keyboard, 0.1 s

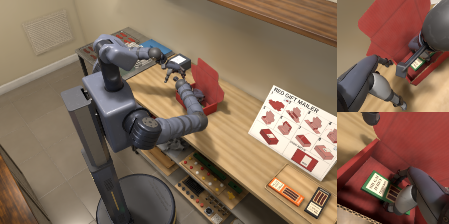R 114 1155 1251, 0 100 0, 87 0 49, 53, tips 15 13 124, 24 81 125, 6 81 125, -10 42 56, -22 42 51. L -8 1022 1327, 0 100 0, -95 0 -30, 96, tips 15 12 123, 23 -104 125, 6 -107 125, -10 -40 66, -22 -39 60. Base. Camera 1975, -3 70 71, 100 5 0

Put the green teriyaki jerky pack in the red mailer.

R> f1 z3 thumb 0 -4 0 index 0 3 0 middle 0 3 0
